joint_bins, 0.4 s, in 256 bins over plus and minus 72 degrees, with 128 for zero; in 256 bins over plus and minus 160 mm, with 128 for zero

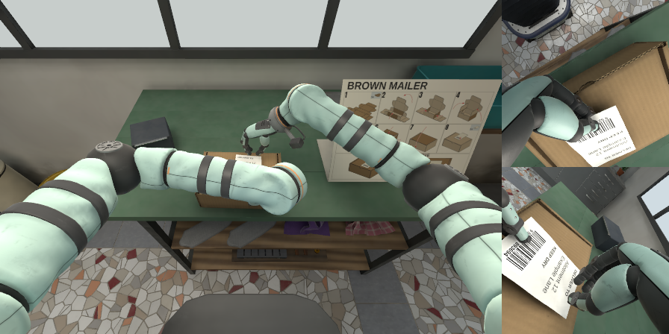R joints 62 31 -46 82 103 -76 -9, 524 -8 958, 0 8 -100, 20 98 8, 11, tips 13 28 104, 18 51 106, 3 51 105. L joints 75 18 -79 105 93 -137 -15, 435 13 947, 89 31 -33, 34 4 94, 0, tips 13 -36 104, 18 -41 105, 4 -43 105. Torso joints 286. Base. Head 0 47. Camera 115 0 1408, 62 0 -79, 0 -100 0

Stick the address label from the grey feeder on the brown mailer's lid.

126 123 126 123 123 132 124 32 128 128 128 128 128 128 128 128 128 128 128 128 128 128 128 128 0 128 128 128 128 128 128 128 128 128 128 128 128 128 128 128
